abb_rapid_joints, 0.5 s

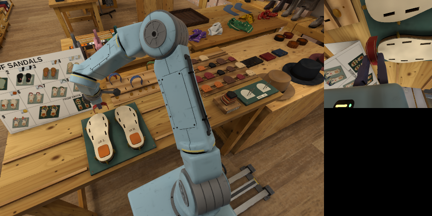R joints 9 41 50 104 -64 57 -41, 548 209 90, 18 1 -98, -98 0 -18, 18. Torso joints 515. Base. Camera 9 151 626, 58 -28 -77, -43 -90 0
MoveAbsJ [9.0,40.7,49.7,103.7,-64.2,56.7,-40.7], vmax, fine, tool0;
g_MoveTo 18.5;
Set_torso [514.6];
Set_base [0.0,0.0,0.0];

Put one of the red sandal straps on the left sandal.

MoveAbsJ [3.9,39.9,49.5,107.3,-65.4,54.9,-32.2], vmax, fine, tool0;
g_MoveTo 0.0;
Set_torso [515.4];
Set_base [0.0,-0.1,0.0];
